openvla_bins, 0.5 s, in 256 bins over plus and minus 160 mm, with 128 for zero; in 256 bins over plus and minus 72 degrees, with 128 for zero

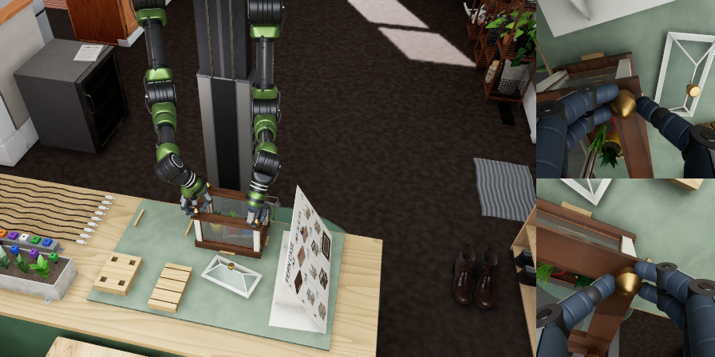R -257 114 1716, -2 72 70, -97 15 -18, 17, tips 0 -17 144, 12 16 145, -12 18 146. L -40 150 1682, -1 72 70, -48 61 -63, 17, tips 0 17 144, 12 -15 145, -12 -18 146. Base. Camera 2301, 1 -72 -69

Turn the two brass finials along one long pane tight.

127 129 127 126 196 195 3 128 130 127 128 126 128 128 126 128 128 127 129 127 198 194 3 128 127 128 128 130 127 128 130 128 128 128 128
